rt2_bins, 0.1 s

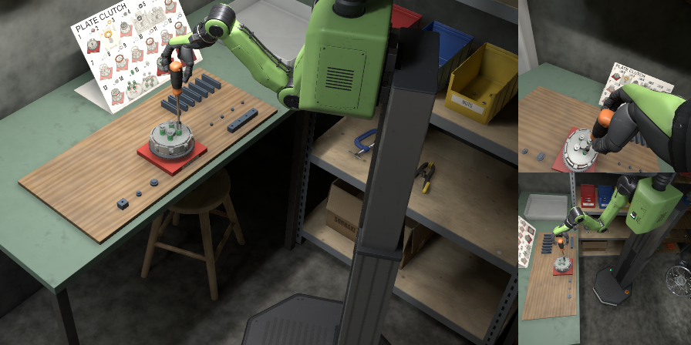R 498 -211 1162, 14 20 -97, 84 -55 1, 53, tips 14 12 124, 24 81 125, 6 81 125, -10 40 66. Base. Camera -8 1325 2317, 12 -72 -69, -98 -20 4

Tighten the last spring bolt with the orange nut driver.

0 128 128 128 119 131 140 112 128 128 128 128 128 128 128 128 128 128 128 128 128 128 128
